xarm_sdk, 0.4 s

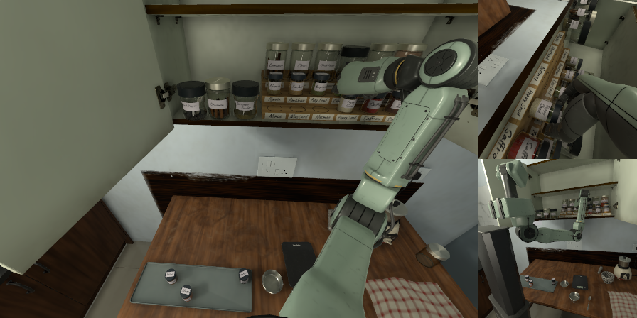R 766 -60 830, 90 -7 -43, 8 100 0, 26, tips 20 25 148, 20 86 150, 8 54 76, -14 52 68. Base. Head 24 38. Camera 109 35 1004, 72 32 -62, 40 -92 0
arm.set_servo_cartesian([765.6, -59.5, 829.8, 179.3, 64.8, 174.6])
arm.set_gripper_position(188)
arm.move_thumb(20.0, 25.4, 148.5)
arm.move_index(20.3, 86.1, 150.0)
arm.move_middle(8.4, 54.0, 75.5)
arm.move_ring(-14.2, 52.0, 67.7)
base.move(0.0, 0.0, 0.0)
head.move(23.8, 38.0)

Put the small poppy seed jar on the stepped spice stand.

arm.set_servo_cartesian([765.4, -59.6, 829.9, 179.3, 64.8, 174.6])
arm.set_gripper_position(210)
arm.move_thumb(19.8, 23.1, 148.6)
arm.move_index(20.3, 88.3, 149.9)
arm.move_middle(8.4, 53.5, 76.0)
arm.move_ring(-13.7, 51.5, 67.6)
base.move(0.1, 0.0, 0.0)
